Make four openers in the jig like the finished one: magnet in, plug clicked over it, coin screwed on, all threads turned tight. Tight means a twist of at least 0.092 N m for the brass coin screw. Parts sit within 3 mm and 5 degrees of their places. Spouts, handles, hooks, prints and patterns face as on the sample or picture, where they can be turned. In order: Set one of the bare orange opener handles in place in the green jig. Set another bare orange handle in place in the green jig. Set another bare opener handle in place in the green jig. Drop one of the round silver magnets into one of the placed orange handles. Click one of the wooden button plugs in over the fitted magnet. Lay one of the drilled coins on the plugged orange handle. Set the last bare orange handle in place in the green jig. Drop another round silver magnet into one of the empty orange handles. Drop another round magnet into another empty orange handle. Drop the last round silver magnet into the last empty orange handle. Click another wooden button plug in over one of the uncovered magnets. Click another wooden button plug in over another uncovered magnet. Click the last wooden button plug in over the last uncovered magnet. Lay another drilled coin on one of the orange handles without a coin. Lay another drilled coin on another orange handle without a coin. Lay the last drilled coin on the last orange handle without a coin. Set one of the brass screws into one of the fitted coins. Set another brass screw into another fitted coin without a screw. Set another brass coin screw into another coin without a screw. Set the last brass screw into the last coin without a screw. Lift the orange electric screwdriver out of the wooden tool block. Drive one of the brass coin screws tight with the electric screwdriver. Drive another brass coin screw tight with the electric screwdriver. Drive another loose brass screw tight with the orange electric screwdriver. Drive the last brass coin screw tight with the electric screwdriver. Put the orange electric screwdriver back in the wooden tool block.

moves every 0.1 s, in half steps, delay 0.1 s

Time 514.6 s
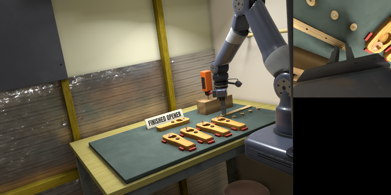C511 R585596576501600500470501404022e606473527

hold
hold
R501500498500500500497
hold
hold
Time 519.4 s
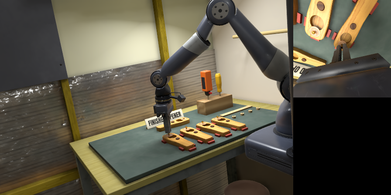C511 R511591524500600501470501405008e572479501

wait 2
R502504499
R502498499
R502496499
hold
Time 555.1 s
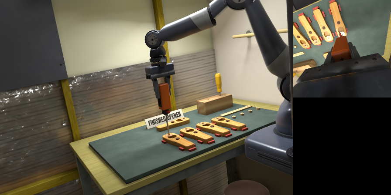C511 R511552523500600501411501454042e587469496

hold
R502514501
hold
hold
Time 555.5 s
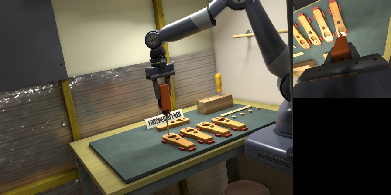C511 R511553523500600501411501454042e587469496

R504514501
hold
hold
hold
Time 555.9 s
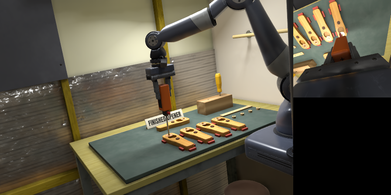C511 R511553523500600501411500454042e587469496

hold
hold
hold
hold
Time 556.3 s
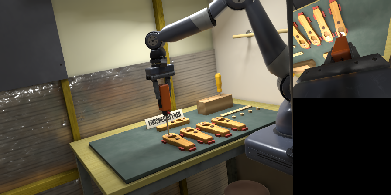C511 R511553523500600501412501453042e587469496

hold
hold
hold
R502504501
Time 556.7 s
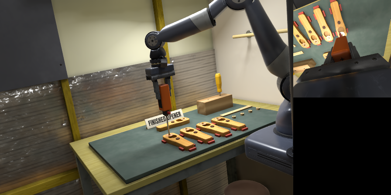C511 R511553523501600501412501452042e587469496

R502500501500502500500
R502498501500490500500
R502496501499480502500
R501488502499484502500
R505472505
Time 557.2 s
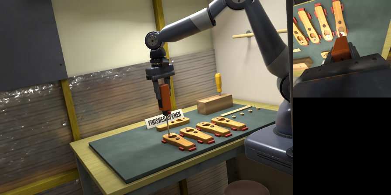C511 R511553523500600501417501444042e587469496

R519444522500500500500
R535426540500502500500
R549434563
R558456576500504500500
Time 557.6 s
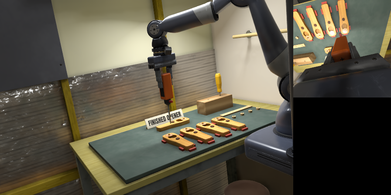C511 R516541530500600501417500444042e591467496

R562476583
R562492583500504500500
R564498584
R566498584502504499500
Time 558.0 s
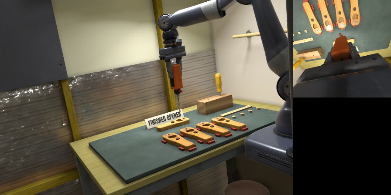C511 R530537548500600500415500447042e598465500

R566498584502504499500
R565498582500504500500
R564498584500504500500
R563496581
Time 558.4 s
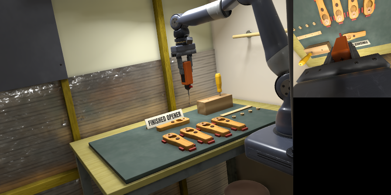C511 R545537566500600500414500449042e602465505

R565498582500504500500
R566498584
R564498586502504501500
R561498581502504499500
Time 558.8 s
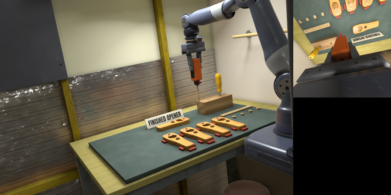C511 R559537584500600500413500451042e604467513

R562498577
R554498569500502500500
R539496548
R520496524500502500500
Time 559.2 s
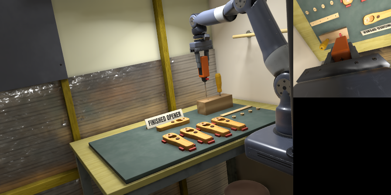C511 R571537600501600500412500453042e606471523

R509496506
hold
hold
hold
hold
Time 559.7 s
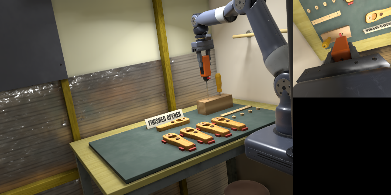C511 R573537602501600500411501454042e606472525

hold
R499496498
hold
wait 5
R503504497
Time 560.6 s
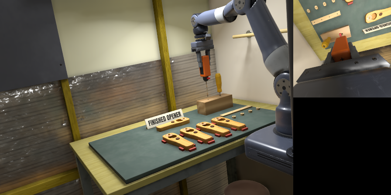C511 R572537602501600500411501454042e606472525

R503510497
R502512499502500501500
R500512500
R501510498
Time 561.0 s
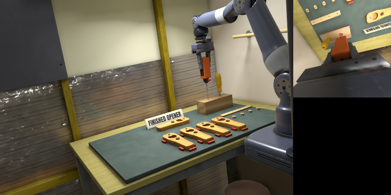C511 R573540602501600501411501454042e606472525

R502508499
R502504499
R502502499
hold
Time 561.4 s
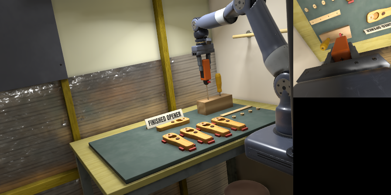C511 R573542602501600501411501454042e606472525

hold
hold
R501506498
R501516498
R502532499
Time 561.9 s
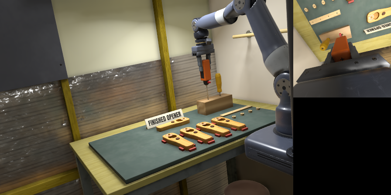C511 R572543602501600501411501454042e606472525

R502542499
R503546497
R501538498
R501524498
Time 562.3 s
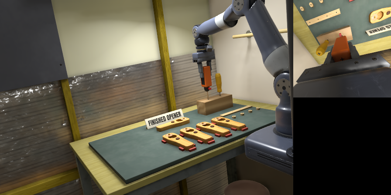C511 R573552602501600501411501454042e605473526

R502512499
R502504499
R502502499
hold
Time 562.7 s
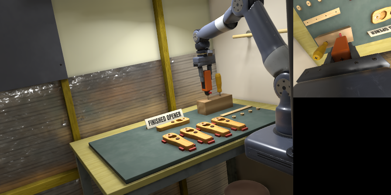C511 R573557602501600501411501453042e605474527

hold
hold
R501498498500500500522
hold
hold
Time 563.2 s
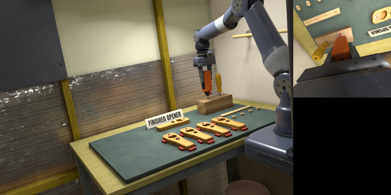C511 R572557602501600501411501454044e605474528

hold
hold
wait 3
R502490499
R502476499
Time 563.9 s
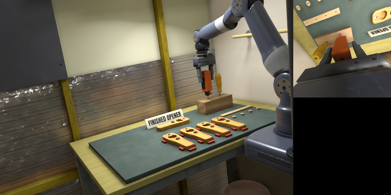C511 R572557602501600501411501453064e605474528

R502448499
R502424499
R502418494
R504426486
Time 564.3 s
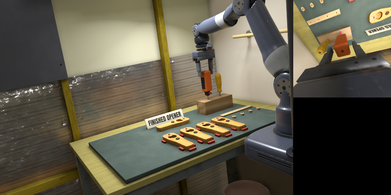C511 R573547602501600501411501454064e606472525

R508452463
R514476440
R517492424
R517496422
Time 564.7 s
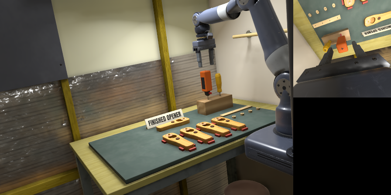C511 R574536594501600501411501454064e608468518

R514498440
R507500467
R504500486
hold
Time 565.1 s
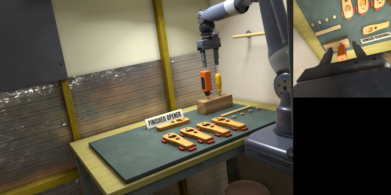C511 R576536581501600501411501454064e613464507

hold
hold
R501500498
hold
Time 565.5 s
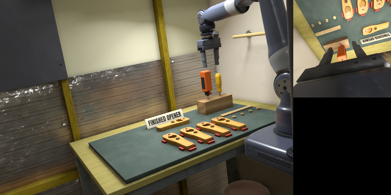C511 R576536581501600501411501454064e613463506

hold
hold
hold
hold
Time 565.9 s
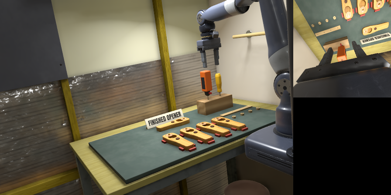C511 R576536581501600501411501454064e613463506

done
